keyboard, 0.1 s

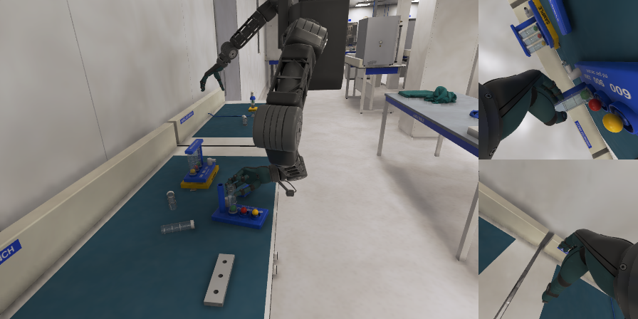R -161 227 1604, 0 100 0, -99 0 17, 96, tips 15 -12 123, 21 106 124, 4 106 125, -13 107 122. L -45 452 823, -76 18 -63, 64 -3 -77, 24, tips 16 -26 124, 24 -65 126, 6 -65 125, -10 -40 57. Base. Camera 555, -2 38 92, 100 5 0

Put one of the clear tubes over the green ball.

L> x15 thumb 0 6 1 index 0 -2 1 middle 0 -2 1
